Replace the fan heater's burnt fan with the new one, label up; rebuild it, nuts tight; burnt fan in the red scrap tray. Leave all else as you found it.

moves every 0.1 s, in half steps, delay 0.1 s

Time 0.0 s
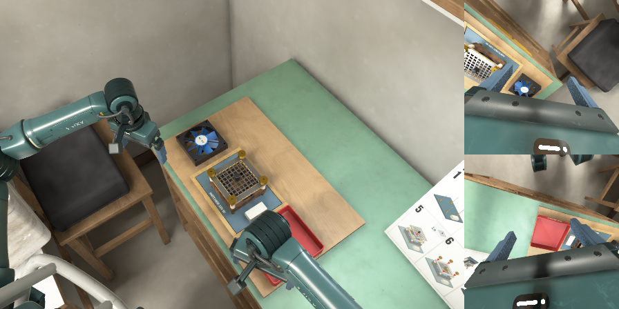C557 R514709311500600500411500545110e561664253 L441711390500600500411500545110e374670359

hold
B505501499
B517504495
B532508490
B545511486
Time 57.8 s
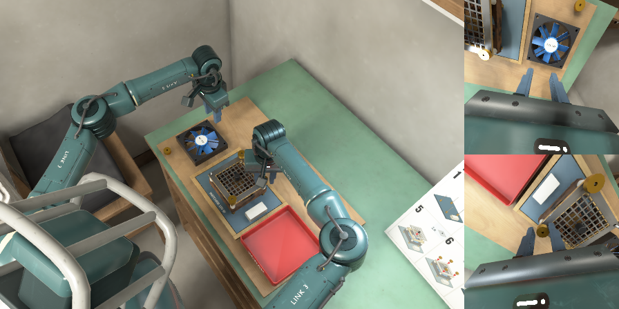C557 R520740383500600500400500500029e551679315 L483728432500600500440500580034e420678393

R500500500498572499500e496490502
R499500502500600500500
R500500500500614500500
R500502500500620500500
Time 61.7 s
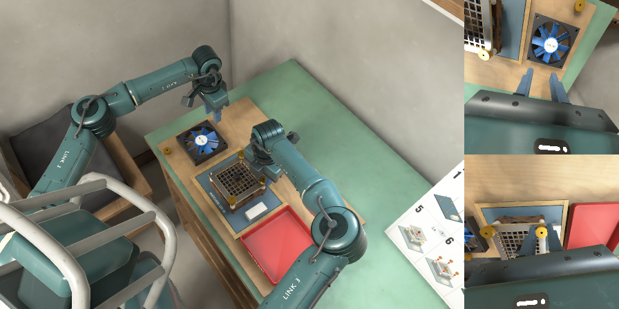C557 R520740383500600500585500447022e548669315 L483728432500600500440500580034e420677393

R501502498500378500500
R501502498500378500500
R501502498500378500500e504508498
R502502497500378500500
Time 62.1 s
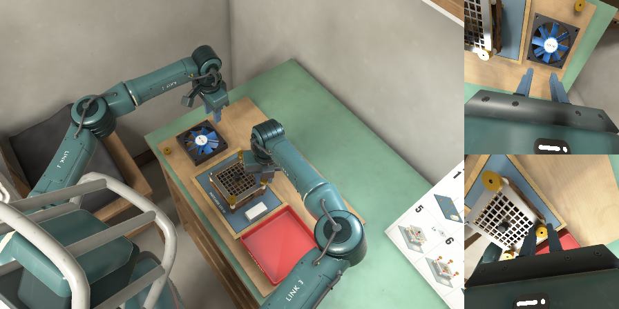C557 R519740383500600500594500534022e549672315 L483728432500600500440500580034e420677393

R502502497500378500500
R502502497500378500500
R502502497500378500500
R504502498500378500500
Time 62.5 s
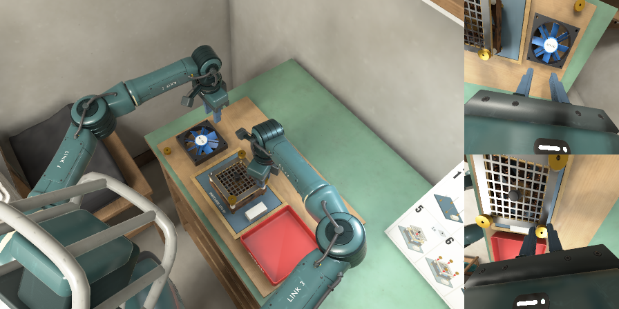C557 R519740383500600500532500595022e550675315 L483728432500600500440500580034e420677393

R504502498500378500500e504508498
R504502498500380500500
R504502498500380500500
R503502499500378500500
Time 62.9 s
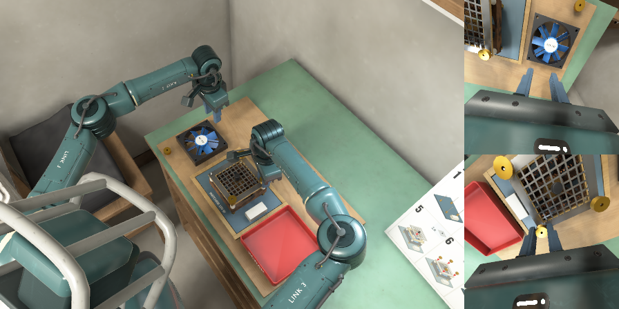C557 R519740383500600500437500578022e550677315 L483728432500600500440500580034e420677393

R503502499500380500500
R503502499500388500500e501502498
R503502499500404500500
R501500498500442500500
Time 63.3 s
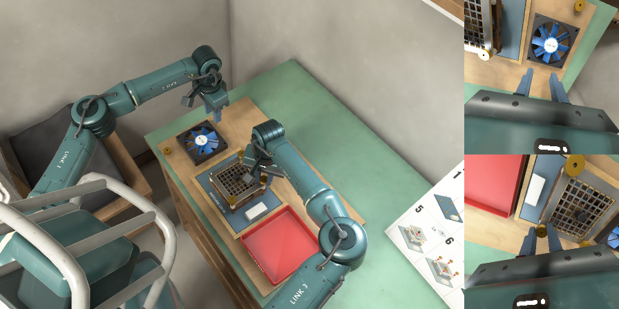C557 R520740383500600500401500515022e551678315 L483728432500600500440500580034e420678393

R501498498
R501496498500496500500
R501494498
hold
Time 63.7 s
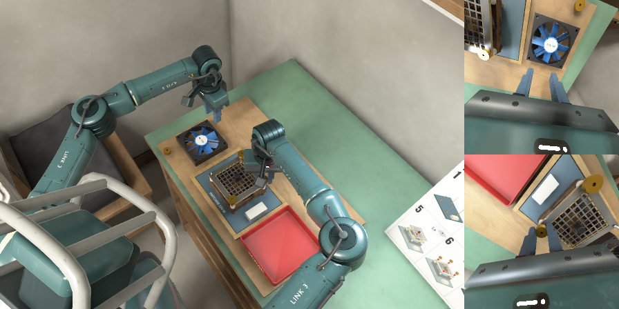C557 R520740383500600500400500497022e551678315 L483728432500600500440500580034e420678393

hold
hold
R500482500 L511500486
R500464496499504497500 L524502468502498501500
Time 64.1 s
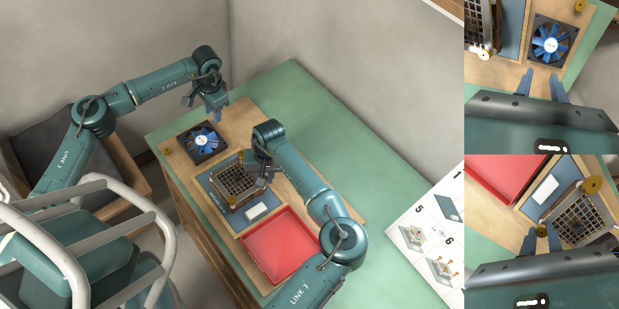C557 R520737383500600500400500498022e551677315 L485728430500600500440500580034e420678393

R499456478501512498500 L546504443
R494462455500522500500 L562506423500496500500
R492478423500536500500 L570508411500494500500
R489492398500548500500 L568508413500494500500
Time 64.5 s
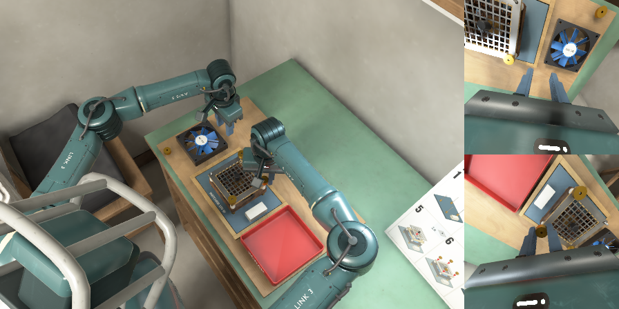C557 R518731370501600501402501519022e556672308 L498729413499600501437499578034e426678391

R486500382500556500500e550484425 L551506435
R487502378497558501500e542482425 L532504458
R485504377497560501500 L514502480
R486506380499558502500
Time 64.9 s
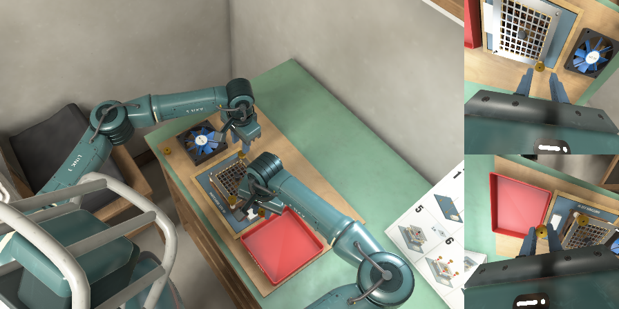C557 R516731348501600501415500553022e565669292 L504730406499600501436499577034e431678388

R486512382500556500500
R489526391497552501500
R492550420497540501500e517518456
R497574451498524499500e510528483
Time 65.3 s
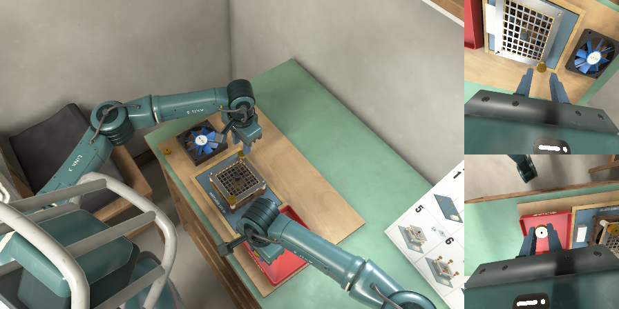C557 R513739324500600500442500581022e570671278 L504730405500600501437499577034e431678388

R499588478498512499500e508538502
R500588493500504500500e502542513
R501576498
R500558500
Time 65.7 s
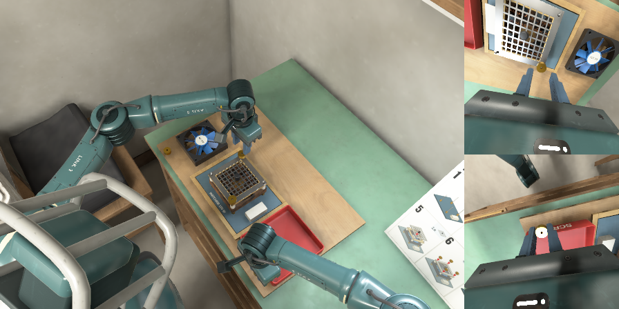C557 R513755322500600500444501583022e571680280 L504730406500600500437499577034e431678388

R500536500
R500520500
R500508500
hold
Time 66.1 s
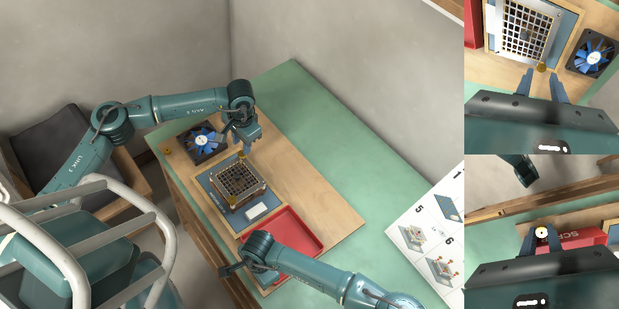C557 R513760322501600500444500583022e571683281 L504730406500600501437499577034e431678388

hold
R500500500
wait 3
R500500500500500500510 L500510500498506499500
L500522500498514499500
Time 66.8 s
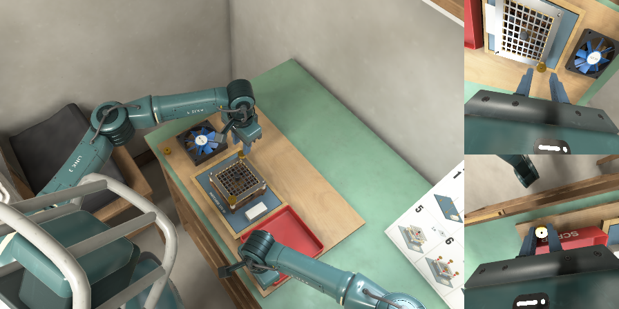C557 R513760322500600500444500583026e571683281 L504730406500600500438500578034e431679388

L500536500500520500500
L500544500500522500500
L500538500500514500500
L500526500
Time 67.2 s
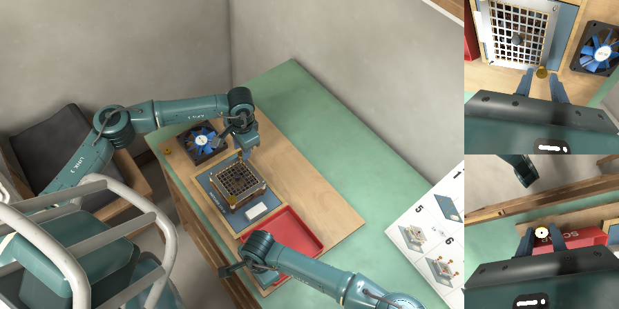C557 R513760322500600500444500583032e571683281 L504738406500600500449500586034e431683389

hold
L500504500
hold
L500500500500500500480
hold
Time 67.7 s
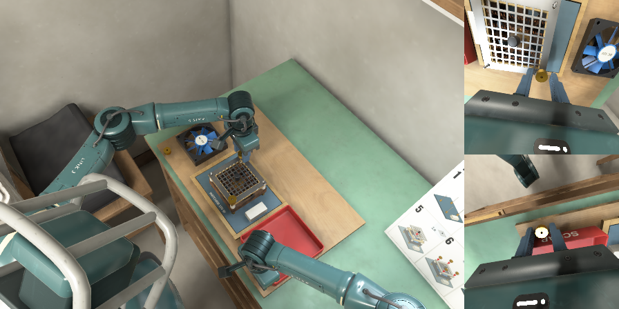C557 R513760322500600500444500583032e571683281 L504740406500600500449500586029e431683389

hold
hold
hold
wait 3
R500486500 L500500500500468500500
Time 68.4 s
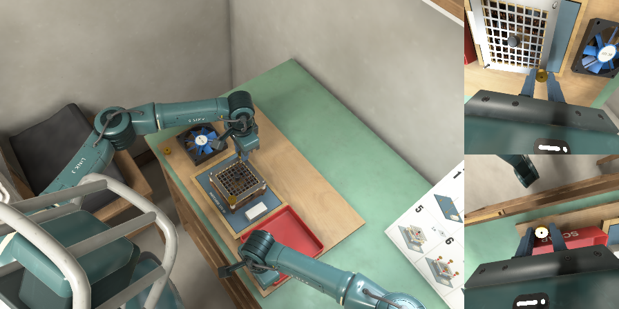C557 R513760322500600500444500583032e571683281 L504740406500600500449500586023e431683389

R500468500499504502500 L500500500500432500500
R498450503499520502500 L500500500498402499500
R499442506500542500500 L500500500498386499500
R501454510500570500500 L500500500498380499500
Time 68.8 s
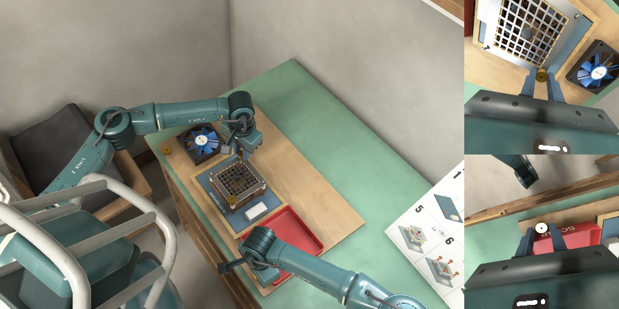C557 R513752323500600500453500588032e571678279 L504740406500600500412500547023e431683389

R502470513500594500500e496480502 L500500500498378499500
R502480515500604500500 L500500500498378499500
R501480517500606500500 L500500500498378499500
R501480517500606500500 L500500500500380500500
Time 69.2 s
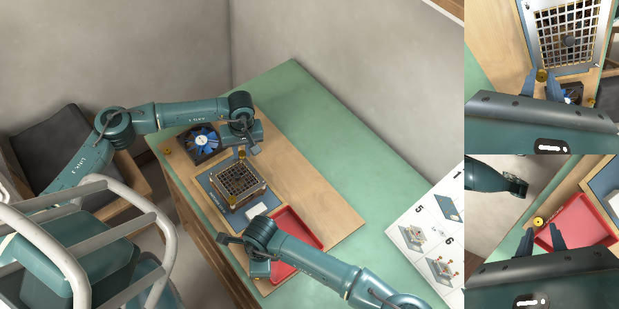C557 R513745326500600500529500596032e571675280 L504740406500600500413500450023e431683389

R500480516501606498500 L500500500500380500500
R500480516501606498500e494482510 L500500500500378500500
R502480515500606500500e493478508 L500500500500378500500
R502482515500608500500 L500500500498378499500
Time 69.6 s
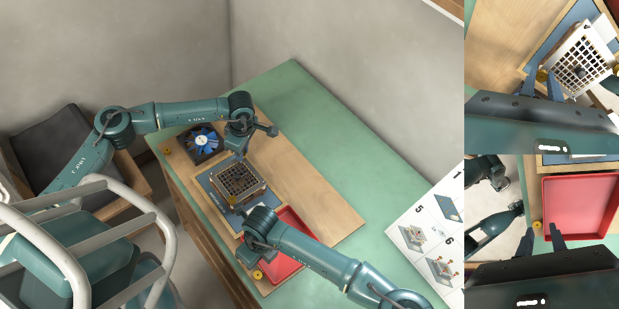C557 R514741330500600500588500547032e570672282 L504740406500600500484500401023e431682389

R501480517500608500500 L500500500498378499500
R500480516500606500500 L500500500498378499500
R501480514500606500500e494482506 L500500500498378499500e501490498
R502480515500606500500e492478505 L500500500498378499500
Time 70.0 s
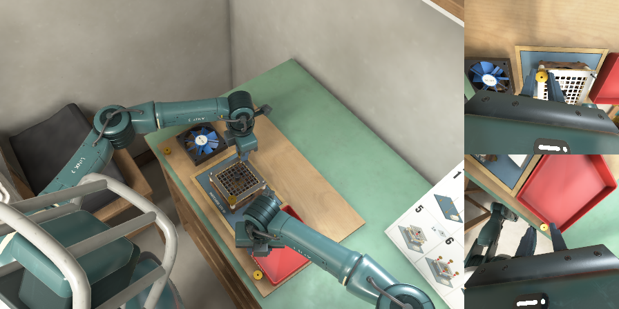C557 R514736333500600500595500470032e569669283 L504740406500600500568500426023e431681389

R502480515500606500500e492478505 L500500500498380499500
R501480517500606500500 L500500500498380499500
R500480516500606500500 L500500500498378499500
R500480516500606500500 L500500500498378499500
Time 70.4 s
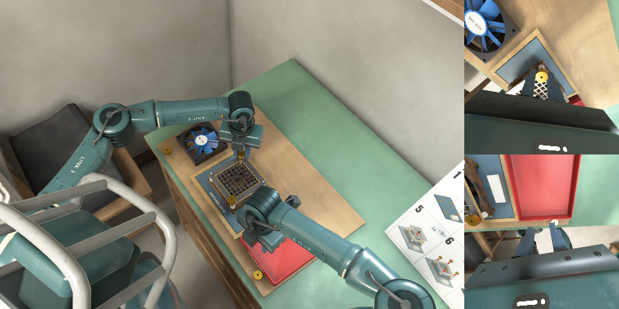C557 R514733336500600500554500416032e567665284 L504740406500600500600500496023e431680389

R501482514500602500500 L500500500498378499500
R502486513500580500500e491478504 L500500500498378499500
R502490508500556500500 L500500500500382500500
R501494503500528500500 L500500500500396500500
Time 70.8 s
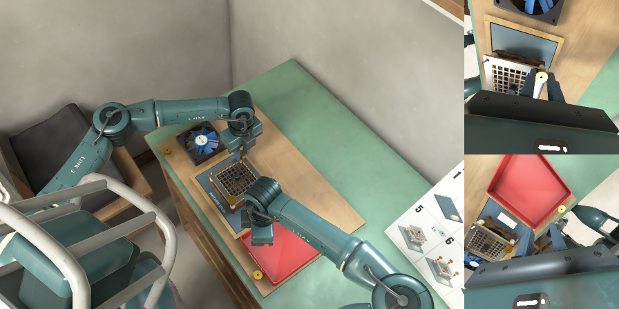C557 R515729339500600500487500401032e565661285 L504740406500600500558500582023e432679388

L500500500500414500510
R500500500 L500500500500450500506
R499500502500500500500
hold
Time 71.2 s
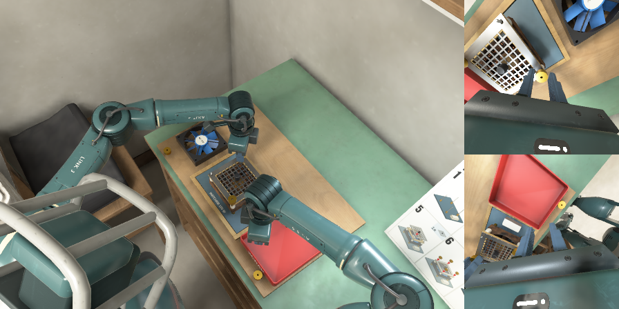C557 R515729339500600500484500401032e565661285 L504740406500600500521500598029e432678388

R500500500 L500500500500506500500
L500500500500532500500
L500500500500566500500
L500500500500596500500
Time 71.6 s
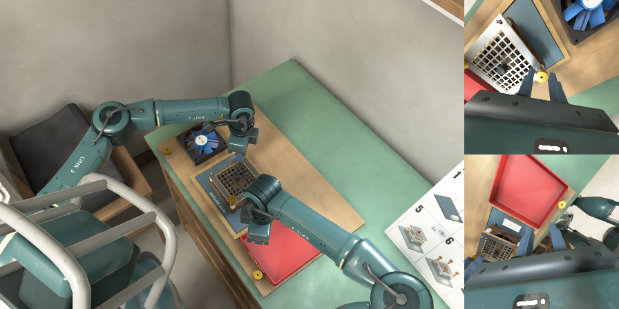C557 R515729339500600500483500401032e565661285 L504740406500600500536500593029e431679388

L500500500500612500500
L500502500500618500500
L500502500502622501500
L500500500502622501500
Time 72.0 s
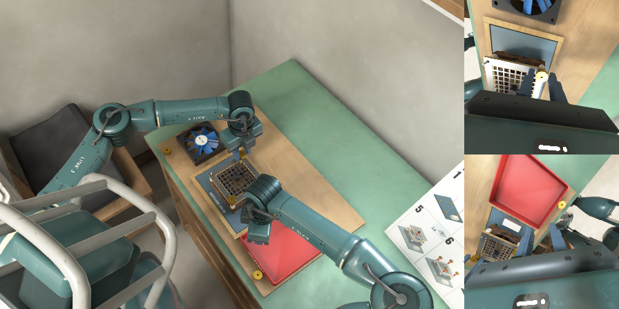C557 R515729339500600500483500401032e565661285 L504740406500600500597500526029e431680389

L501500498500622500500
L500500500500622500500
L500500500501622498500
L500500500501622498500
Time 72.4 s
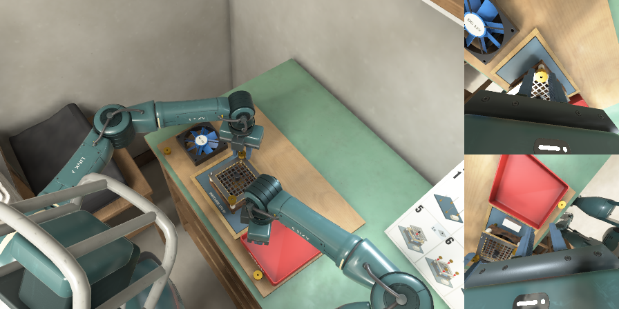C557 R515729339500600500483500401032e565661285 L504740406500600500586500450029e431681389

L500500500500620500500
L500500500502620501500
L500500500502622501500
L500500500500622500500
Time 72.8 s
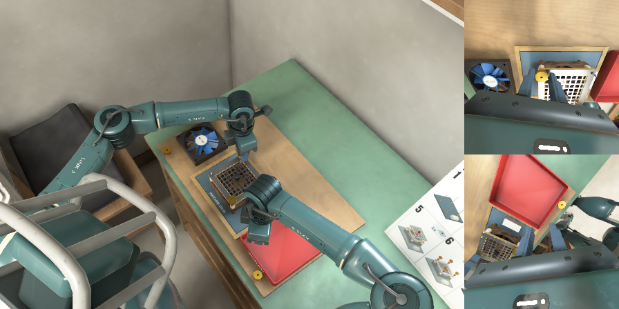C557 R515729339500600500483500401032e565661285 L504740405500600500515500401029e431682389

L500500500500620500500
L500500500500622500500
L500500500500622500500
L500500500501622498500
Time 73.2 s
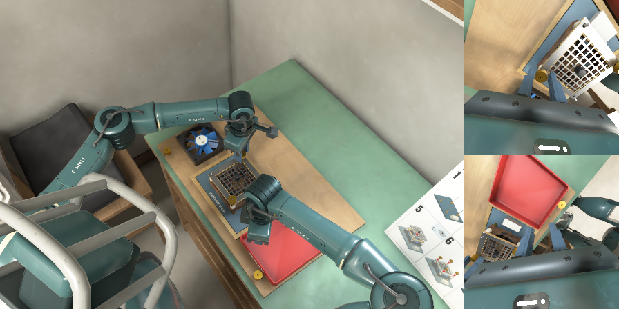C557 R515729339500600500483500401032e565661285 L504740406500600500432500427029e431683389

L500500500501622498500
L500500500502620501500
L500500500502620501500
L500500500500620500500
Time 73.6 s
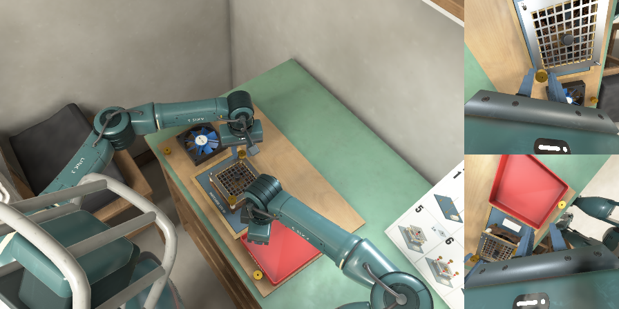C557 R515729339500600500483500401032e565661285 L504740405500600500402500519029e431684389

L499500502500618500500
L500500500502606501500
L500500500502586501489
L500500500500550500500
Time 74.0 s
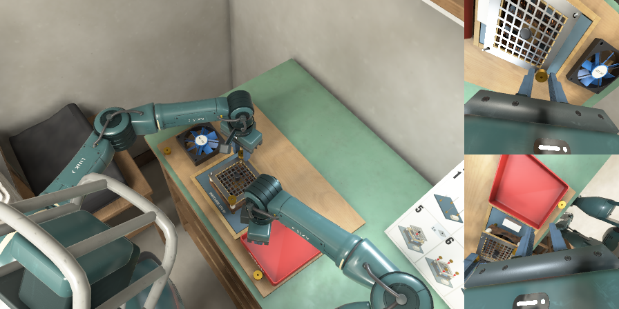C557 R515729339500600500483500401032e565661285 L504740405500600500437500578028e431684389

hold
hold
L502500501500500500494
hold
hold
